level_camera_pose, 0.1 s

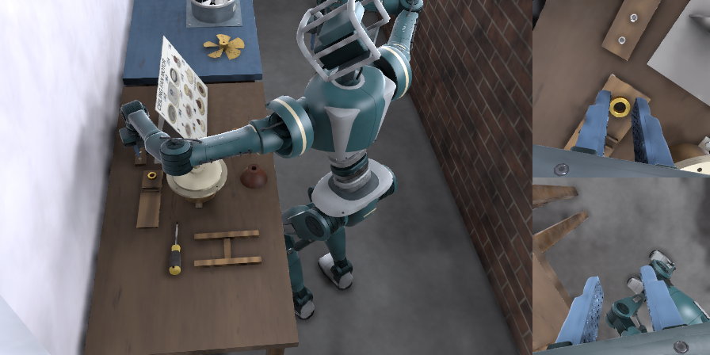R 236 1141 1637, -1 100 0, 100 1 -5, 36. L -394 1259 1170, -5 99 13, 91 -1 41, 21. Base. Camera 1371, 2 76 64, 100 -3 0
R559785659499600500600501495036 L402815543495599513591499541021 B500500500

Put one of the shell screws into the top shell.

L398818548497599515596499527021
